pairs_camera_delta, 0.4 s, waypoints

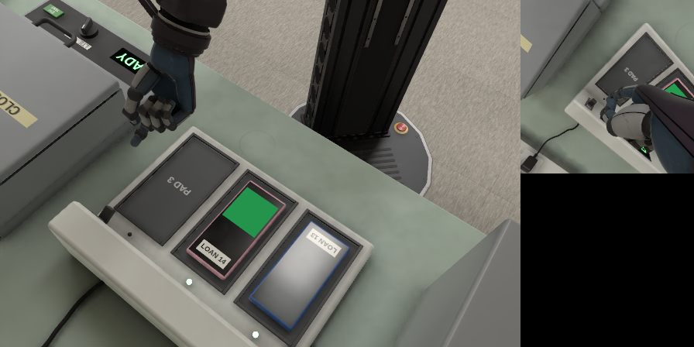R -159 -51 531, -59 79 -17, 14 30 94, 0, tips 28 66 79, 24 92 102, 5 34 54, -9 31 49, -18 31 46. Camera 644, 4 -52 -85

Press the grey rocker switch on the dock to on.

position x=+0 y=+2 z=+0 thumb thumb_x=+0 thumb_y=+0 thumb_z=+1 index index_x=+0 index_y=-1 index_z=+0 middle middle_x=+0 middle_y=-1 middle_z=+0 ring ring_x=+0 ring_y=+0 ring_z=+0 little little_x=+0 little_y=+0 little_z=+0
